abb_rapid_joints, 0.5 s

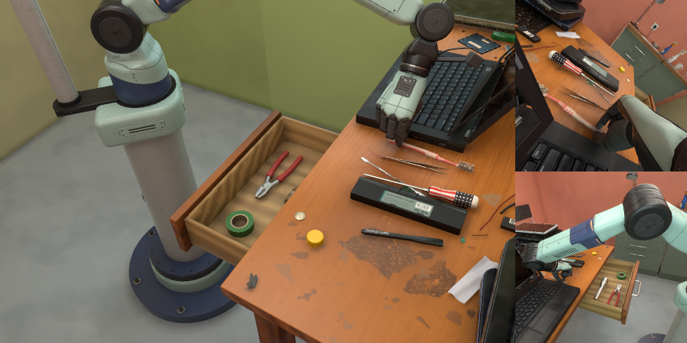R joints 14 64 -24 54 -13 78 115, 559 -369 778, 0 0 -100, -74 -67 0, 0, tips 15 37 124, 16 56 126, 6 44 75, -10 41 66, -22 39 60. Camera 173 -1063 1447, 7 71 -70, 98 -20 -10
MoveAbsJ [14.1,64.4,-23.8,54.5,-13.1,77.6,114.8], vmax, fine, tool0;
g_MoveTo 0.0;
Set_thumb [15.4,37.3,124.4];
Set_index [16.0,56.3,125.7];
Set_middle [6.0,43.9,74.7];
Set_ring [-10.0,40.5,66.2];
Set_little [-21.5,39.0,59.7];

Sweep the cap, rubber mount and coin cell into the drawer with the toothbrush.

MoveAbsJ [13.1,61.4,-24.0,61.3,-14.8,71.7,112.8], vmax, fine, tool0;
g_MoveTo 0.4;
Set_thumb [15.5,37.5,124.3];
Set_index [16.1,56.6,125.5];
Set_ring [-10.1,40.7,66.2];
Set_little [-21.1,39.8,59.4];
